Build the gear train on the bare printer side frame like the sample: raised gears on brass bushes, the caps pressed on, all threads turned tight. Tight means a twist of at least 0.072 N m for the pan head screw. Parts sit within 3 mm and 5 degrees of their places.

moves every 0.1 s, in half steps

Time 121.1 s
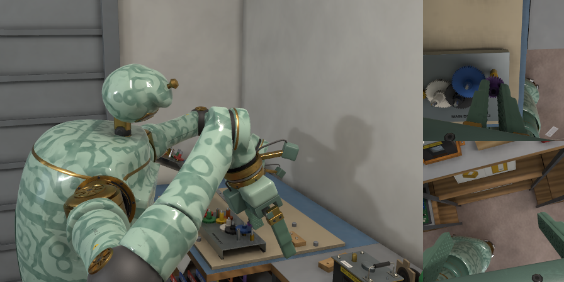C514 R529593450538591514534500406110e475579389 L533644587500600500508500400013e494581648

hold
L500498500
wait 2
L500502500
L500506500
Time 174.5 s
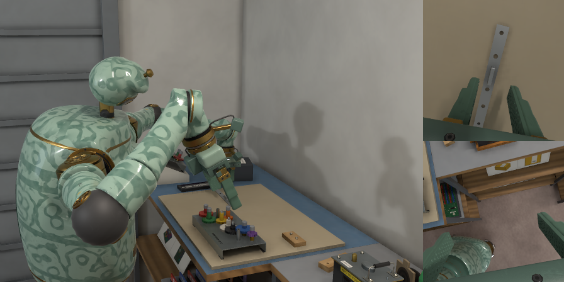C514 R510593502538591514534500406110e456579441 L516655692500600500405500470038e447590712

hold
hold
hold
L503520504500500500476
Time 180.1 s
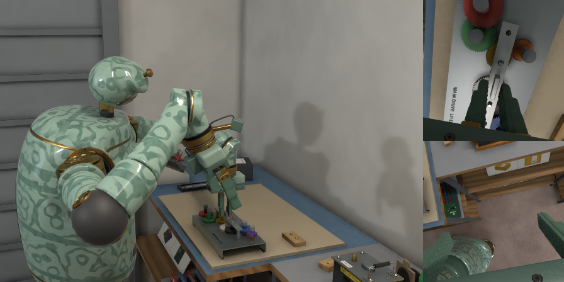C514 R510593502538591514534500406110e456579441 L514649611500600500594500533015e493599681

hold
L500498500
hold
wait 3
L498488499
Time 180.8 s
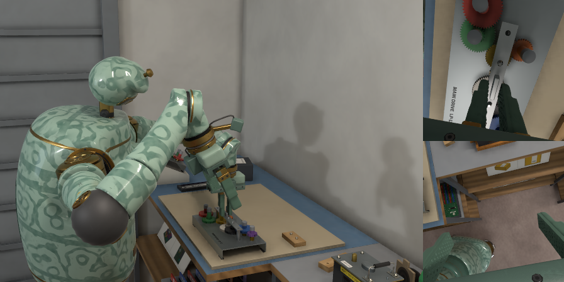C514 R510593502538591514534500406110e456579441 L514649612500600500594500534014e493599681

L501478498500496500500
L513478497500476500500
L528484498500452500506
L542488497500428500500
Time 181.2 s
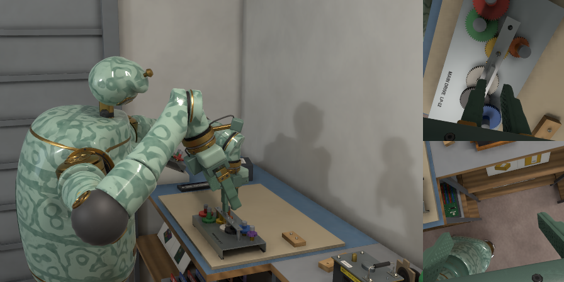C514 R510593502538591514534500406110e456579441 L518645611500600500583500556020e494595680

L550490494500412500500
L555490494500406500500
L556492495498404499500
L557496493499404497500
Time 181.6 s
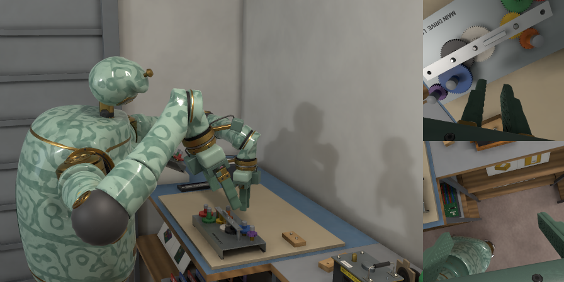C514 R510593502538591514534500406110e456579441 L530643610499600500527500596020e497589676

L557498493501404498500
L557502493501404498500
L556504495499404497500
L555506494499404497500
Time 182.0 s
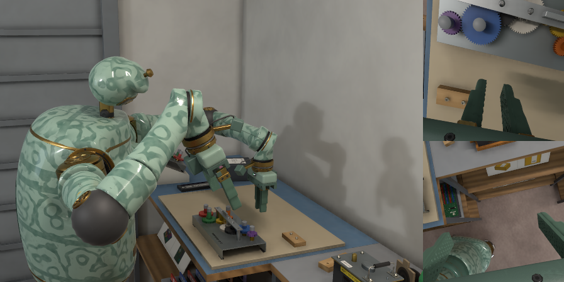C514 R510593502538591514534500406110e456579441 L543644609500600500457500590020e501585669

L555506494498404499500
L555510494500404500500
L555514494501404498500
L553520493501404498500
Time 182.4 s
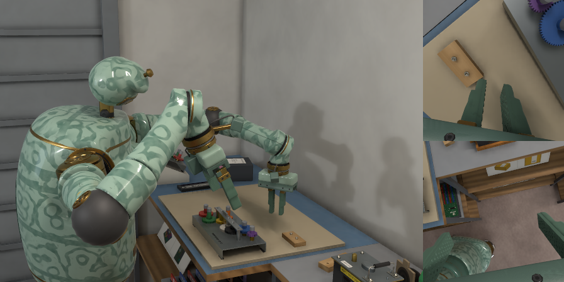C514 R510593502538591514534500406110e456579441 L555647608499600500408499540020e504583661

L548524493499406497500
L540530496499414497500e511504461
L533532497500424500500e508504462
L521526497500440500500
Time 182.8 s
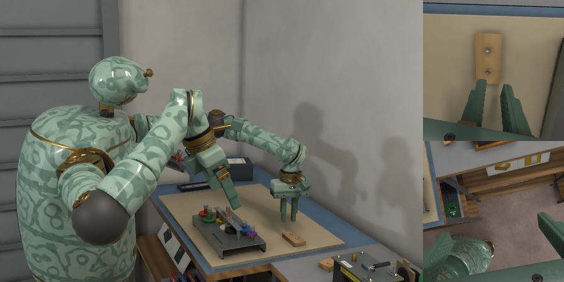C514 R510593502538591514534500406110e456579441 L563653607499600500402499480020e507584652

L512520499499458497500
L504510500499480497500
L500502500500494500500
L498498499
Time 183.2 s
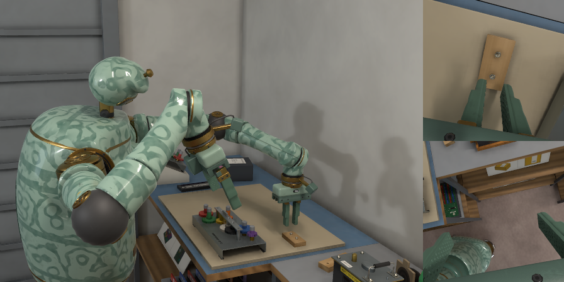C514 R510593502538591514534500406110e456579441 L564655607500600500406500466020e507585650

hold
hold
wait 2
L497498501
hold
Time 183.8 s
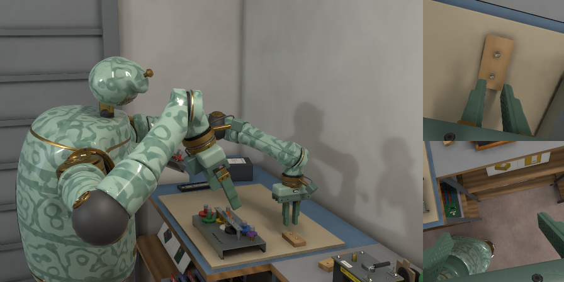C514 R510593502538591514534500406110e456579441 L564655607500600500406500466020e507585650

hold
hold
L504520497
L506538496
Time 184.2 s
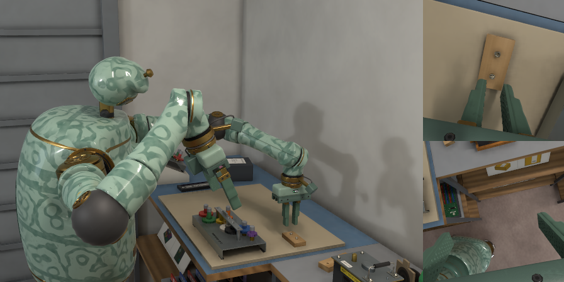C514 R510593502538591514534500406110e456579441 L564656607500600500406500466020e508586649

L505540498
L503528499
L498516499
hold
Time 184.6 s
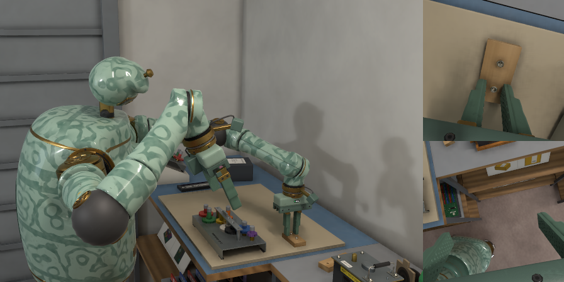C514 R510593502538591514534500406110e456579441 L565663606500600500406500467020e508591647

hold
L500500500500500500480
hold
hold
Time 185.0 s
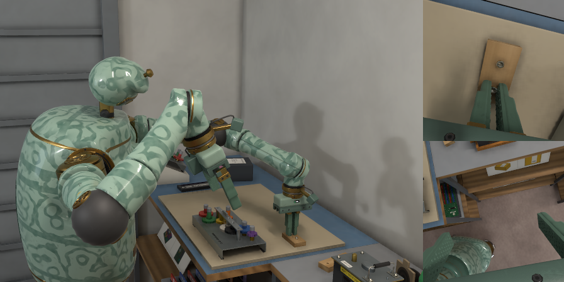C514 R510593502538591514534500406110e456579441 L565663606500600500406500466008e508591647

hold
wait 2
L499480502
L497462501500496500500
L488446496500476500500
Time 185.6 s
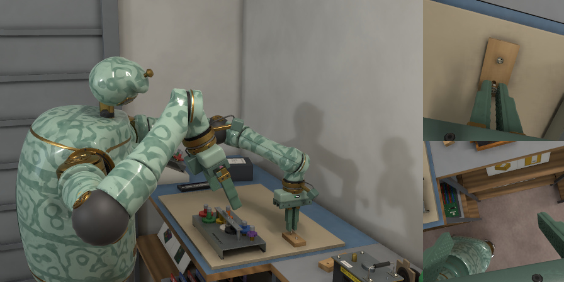C514 R510593502538591514534500406110e456579441 L565658606500600500407500463008e508588648

L476440490500452500500
L457432483500430500500e490430520
L435430474500414500500e486416520
L417440465499404502500e482414513
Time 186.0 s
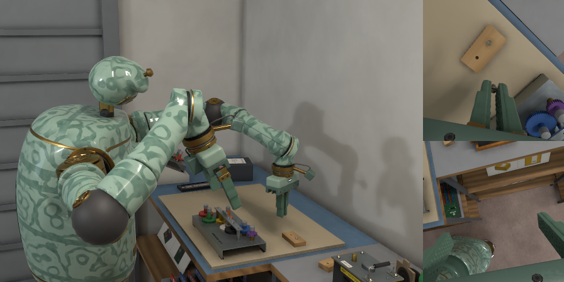C514 R510593502538591514534500406110e456579441 L554644601501600500440501420008e506574652

L405460461499402502500
L400480458499404502500
L398492457497406501500
L405506461497412501500
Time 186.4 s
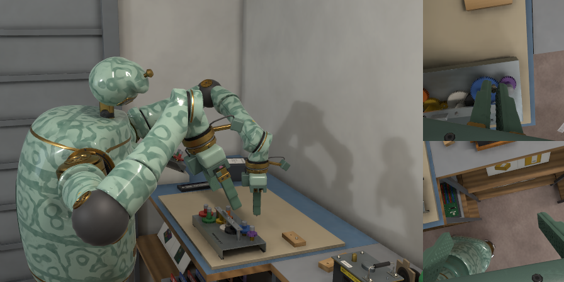C514 R510593502538591514534500406110e456579441 L534640593501600500506500400008e501559652

L420516468499424502500e490468479
L440522476499440502500e498488481
L461522485499458502500
L479512492499478502500
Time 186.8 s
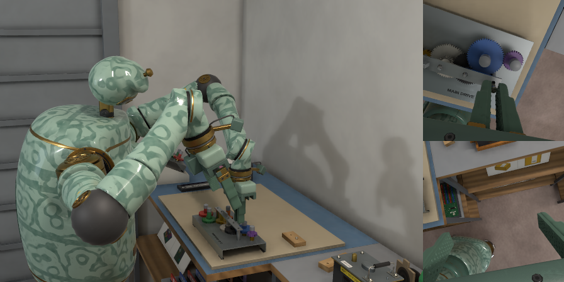C514 R510593502538591514534500406110e456579441 L522645588500600500544500410008e500554647

hold
hold
hold
L500502500
L500508500
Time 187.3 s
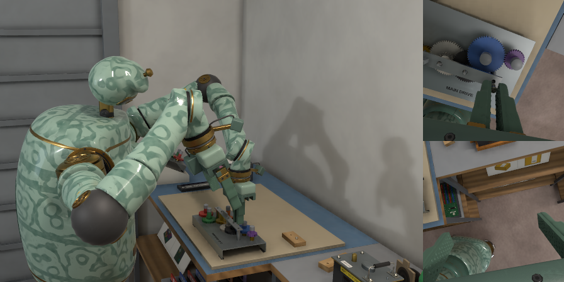C514 R510593502538591514534500406110e456579441 L522645588500600500545500411008e500554647

L499510502
L499510502
L497510501
L498512499
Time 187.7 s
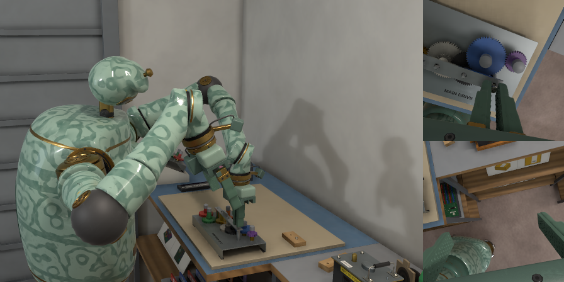C514 R510593502538591514534500406110e456579441 L522648588500600500545500411008e501555647

L500510500
L500504500
hold
hold
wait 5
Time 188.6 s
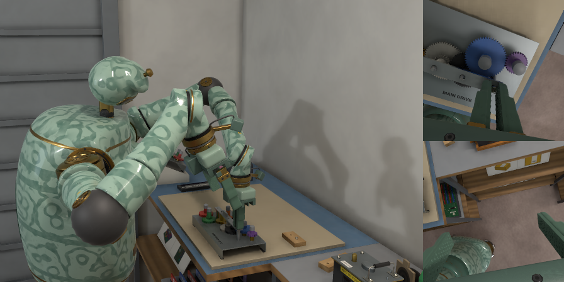C514 R510593502538591514534500406110e456579441 L522649588500600500545500411008e501556646

L499500502500516500500
L499502502501558498500
L499504502501592498500
L499504502500606500500
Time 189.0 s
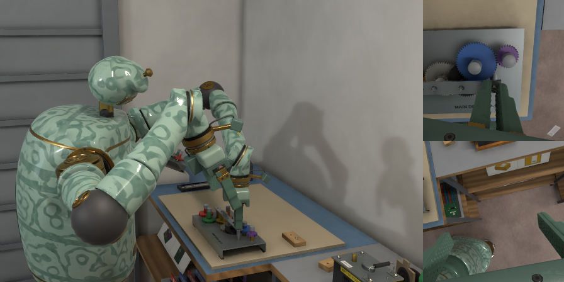C514 R510593502538591514534500406110e456579441 L522649588501600500499500400008e502560649

L499504502500608500500
L500504500502610501500
L500502500502608501500
L500502500500608500500
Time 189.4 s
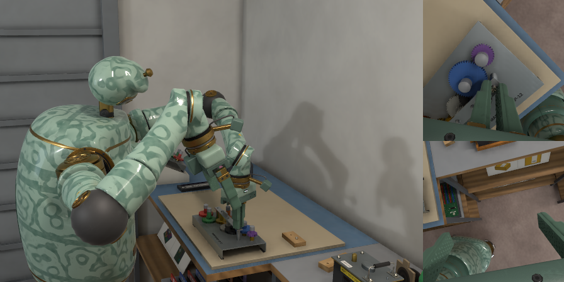C514 R510593502538591514534500406110e456579441 L522649588500600500427500431008e504568653

L500502500500610500500
L500502500500608500500
L498502499500608500500
L498502499501610498500
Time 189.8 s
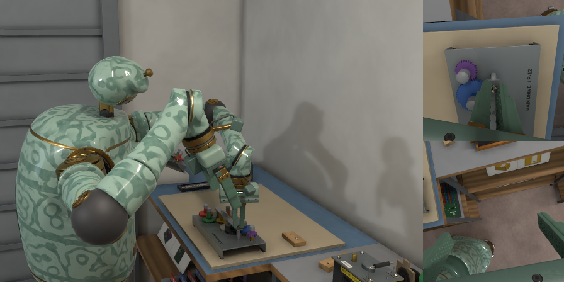C514 R510593502538591514534500406110e456579441 L522649588500600500400500505008e505576656

L497502501501610498500
L497504501502608501500
L497502501502608501500
L497502501500610500500
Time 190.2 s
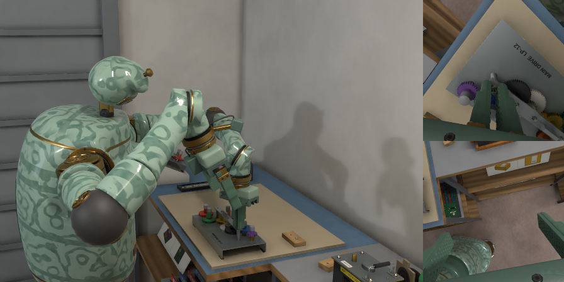C514 R510593502538591514534500406110e456579441 L523649588501600500434500575008e505583658

L497502501500608500500
L497504501502610501500
L497502501502610501500
L497502501502608501500
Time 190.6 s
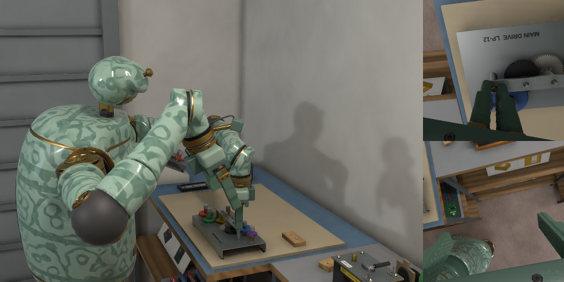C514 R510593502538591514534500406110e456579441 L523649588500600500508500600008e505590658

L497504501500608500500
L497504501500608500500
L496502503502608501500
L496502503502610501500
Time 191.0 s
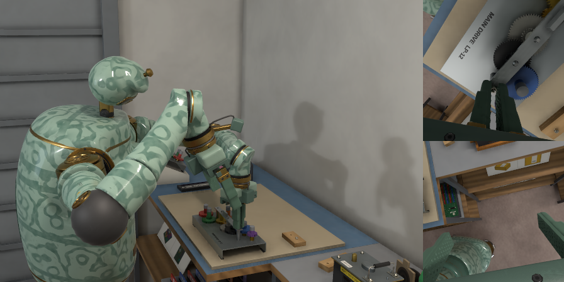C514 R510594502538591514534500406110e456579441 L523649588500600500578500563008e505597658

L496502503502592501500
L498502504502550501500
hold
L498502504500502500500
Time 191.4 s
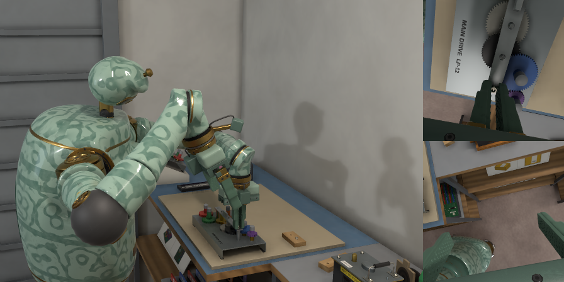C514 R510593502538591514534500406110e456579441 L523649588500600500594500535008e504600658

hold
hold
L499500502500500500500
hold
hold
hold
L500500500500500500500
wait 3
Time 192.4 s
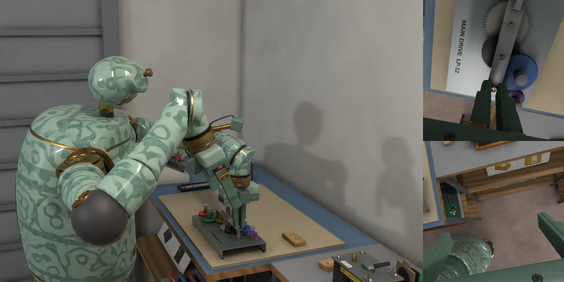C514 R510593502538591514534500406110e456579441 L523649588501600499594500535008e504601658

L499500502502454501510
L498502504502408501507
L497502501500392500500
L498500499498392499500
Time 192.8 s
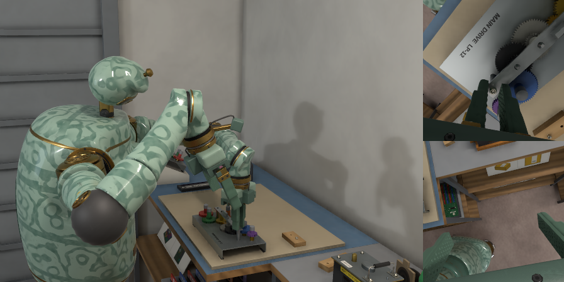C514 R510593502538591514534500406110e456579441 L522649588500600500555500583015e505596658

L500498500498392499500
L499498502500392500500
L499500502500392500500
L498500499498392499500
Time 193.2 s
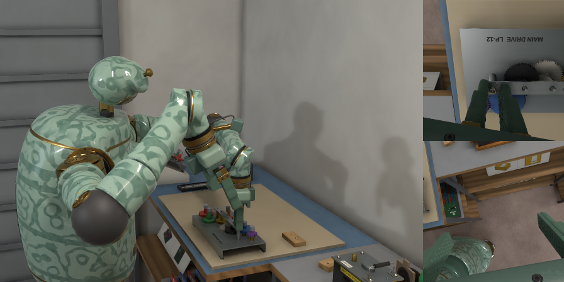C514 R510593502538591514534500406110e456579441 L522649588500600500479500598015e505589658

L498500499498392499500
L500500500499392502500
L500500500499392502500
L498500499498390499500
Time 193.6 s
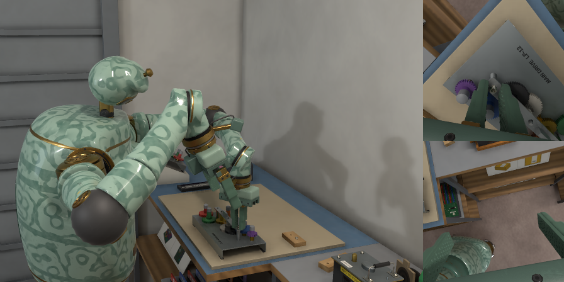C514 R510593502538591514534500406110e456579441 L523649588500600500415500552015e505582657

L498500499498392499500
L498500499500392500500
L498500499500392500500
L498500499498390499500
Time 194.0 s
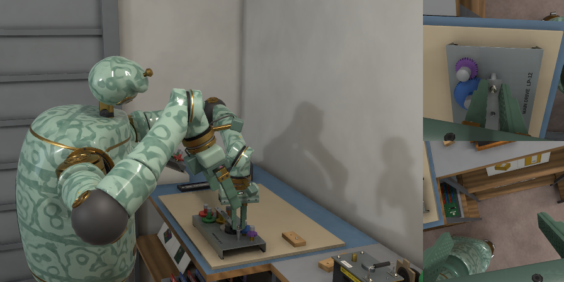C514 R510593502538591514534500406110e456579441 L522650588501600500403501475015e505574656

L500500500498390499500
L500500500499392502500
L498500499499392502500
L498500499498390499500
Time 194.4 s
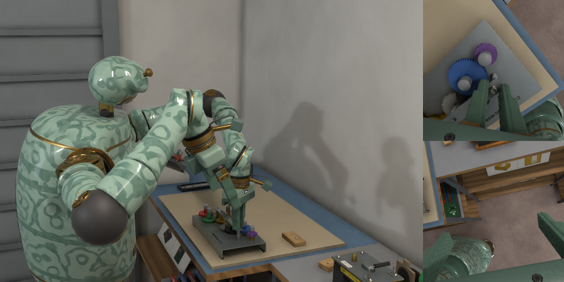C514 R510593502538591514534500406110e456579441 L522650588500600500443500418015e504567653

L500500500498392499500
L500500500500392500500
L500500500500390500500
L498500499498398499500
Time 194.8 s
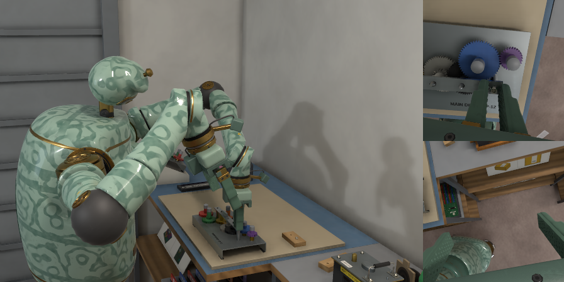C514 R510593502538591514534500406110e456579441 L522650588500600500529500404015e502560648

L500500500498436499500
hold
hold
hold
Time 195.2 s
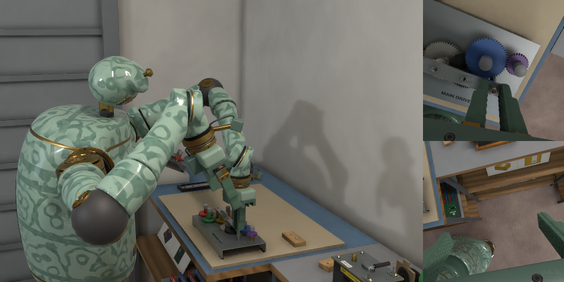C514 R510593502538591514534500406110e456579441 L522650588500600500547500412015e502557647

L498500499500546500485
L498498499502592501500
L500498500500612500500
L500498500500614500500
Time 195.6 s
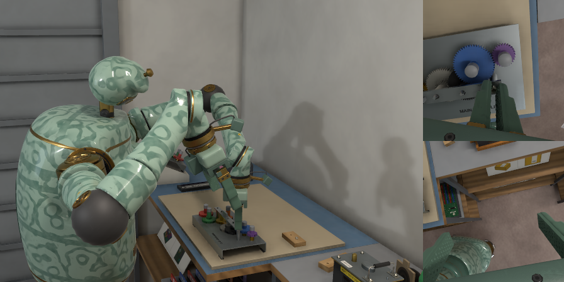C514 R510593502538591514534500406110e456579441 L522650588500600500485500401008e503563650

L500498500500612500500
L500498500500612500500
L500498500500612500500
L498498499500612500500e504528511
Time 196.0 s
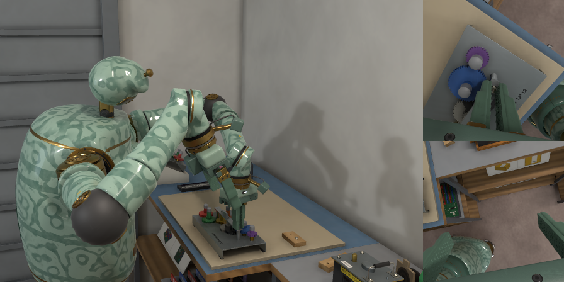C514 R510593502538591514534500406110e456579441 L522650588500600500416500445008e505571655

L498498499500610500500
L498498499500612500500
L498498499500612500500
L498498499501612498500
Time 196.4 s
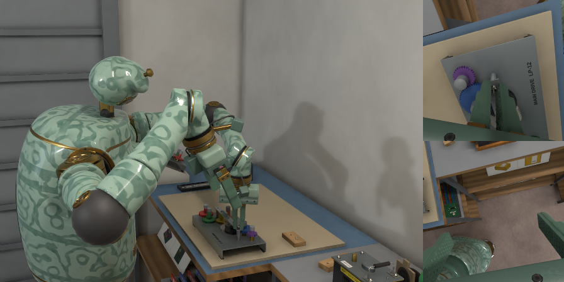C514 R510593502538591514534500406110e456579441 L523650588500600500401500514008e505578657

L498500499501612498500
L498500499500612500500
L498500499500612500500
L496500498500612500500
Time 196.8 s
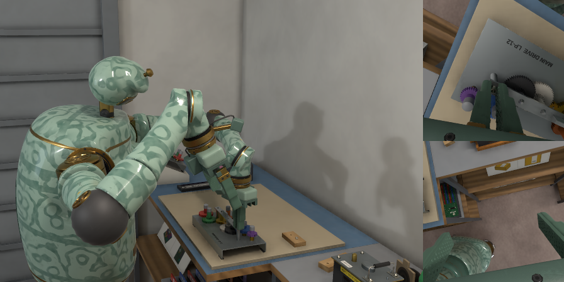C514 R510593502538591514534500406110e456579441 L523649588500600500452500588008e505585658

L496500500500614500500
L496500500500614500500
L497500501502612501500
L497500501502612501500
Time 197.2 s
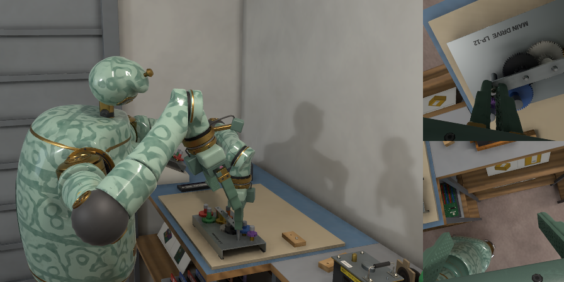C514 R510593502538591514534500406110e456579441 L523649588500600500533500594008e505592658

L497500501500612500500
L497500501500612500500
L497500501502612501500
L497500501502598501510
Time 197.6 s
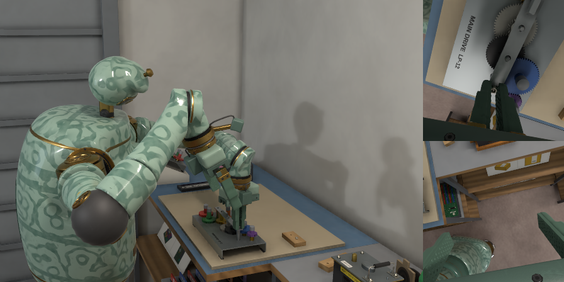C514 R510593502538591514534500406110e456579441 L523649588500600500592500540008e504599658

L497500501500520500507
L497500501498436499500
L499500502500394500500
L499500502500388500500
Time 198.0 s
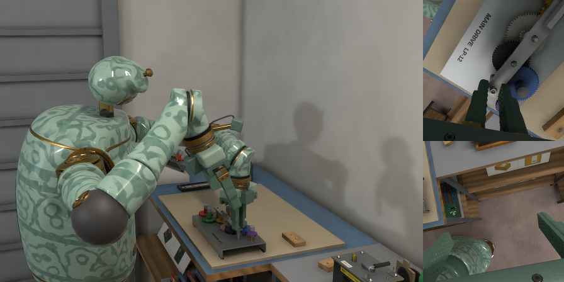C514 R510593502538591514534500406110e456579441 L522649588500600500566500575015e505597658

L500500500500388500500
L500500500498388499500
L500500500498388499500
L500500500500386500500
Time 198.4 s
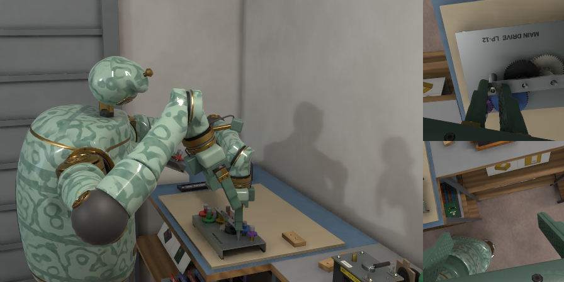C514 R510593502538591514534500406110e456579441 L523649588500600500489500599015e505590659

L498500499500388500500
L498500499500388500500
L498500499498388499500
L500500500498388499500
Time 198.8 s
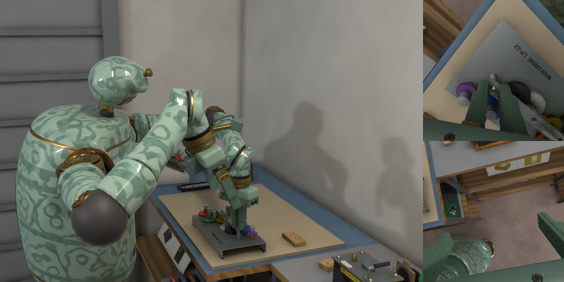C514 R510593502538591514534500406110e456579441 L522649588501600500419501559015e505582658

L498500499499388502500
L498498499499388502500
L498498499500388500500
L498498499498390499500
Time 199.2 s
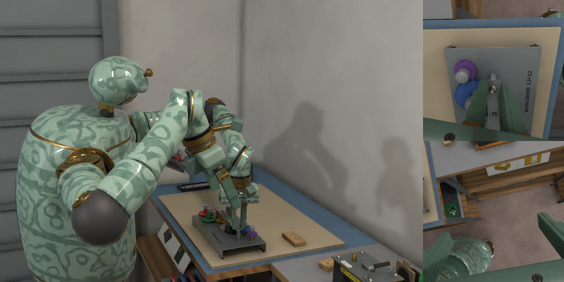C514 R510593502538591514534500406110e456579441 L522649588500600500402500480015e505575656

L500498500498388499500
L500498500500388500500
L500498500500388500500
L498498499500388500500
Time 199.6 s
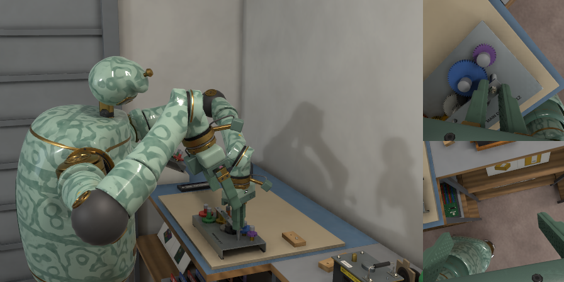C514 R510593502538591514534500406110e456579441 L522649588500600500449500414015e504567653

L497498501497388501500
L500500500498388499500
L500500500500388500500
L498498499500396500500
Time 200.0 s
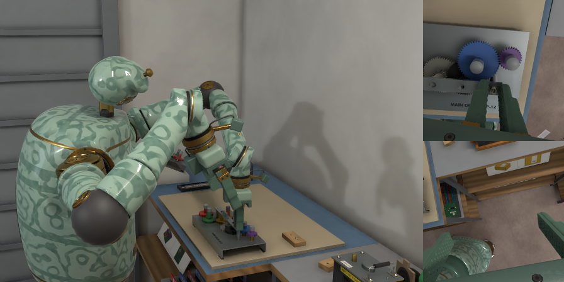C514 R510593502538591514534500406110e456579441 L522649588500600500529500404015e502559648

L498498499500434500500
L499498502500476500500
hold
hold
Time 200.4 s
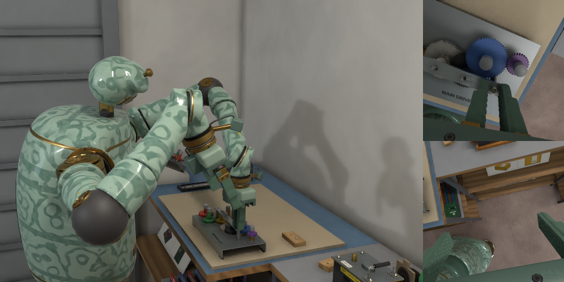C514 R510593502538591514534500406110e456579441 L522649588500600501547500412015e501556646

L498498499498548499485
L498498499500594500500
L500500500500610500500
L500500500500612500500
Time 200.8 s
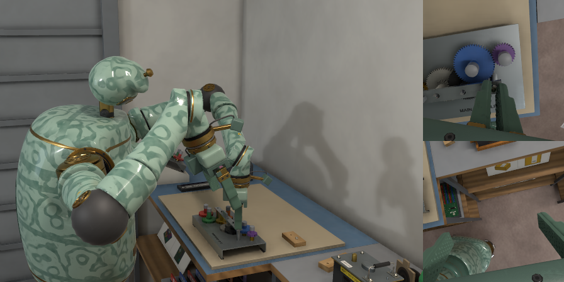C514 R510593502538591514534500406110e456579441 L522649588500600500485500401008e503562650

L500500500500614500500
L500500500500612500500
L501500498500610500500
L499500497500612500500
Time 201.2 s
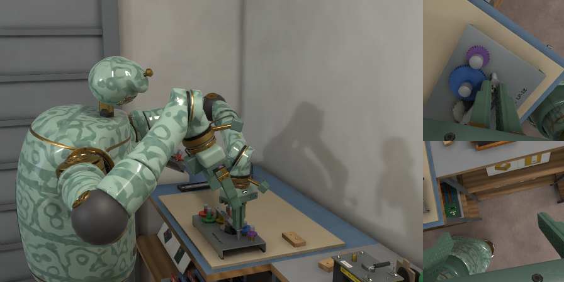C514 R510593502538591514534500406110e456579441 L522649588500600500417500445008e504571654

L499500497500612500500
L499500497500612500500
L499500497500612500500
L499500497498612499500
